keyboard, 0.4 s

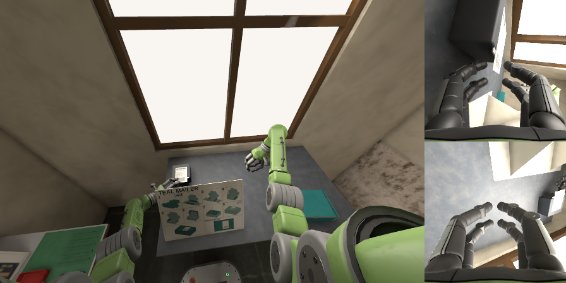R 219 676 468, -34 93 -11, -94 -35 -1, 8, tips 19 -12 147, 18 12 146, -18 11 147, -18 -11 147. L -213 810 438, 70 26 67, 18 -97 18, 27, tips 18 22 146, 18 -22 147, -18 -22 147, -18 22 147. Base. Camera 887, 0 71 71, 100 0 0

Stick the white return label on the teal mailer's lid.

R> x1 L> x6 thumb 0 -4 0 index 0 5 0 middle 0 5 0 ring 0 -5 0
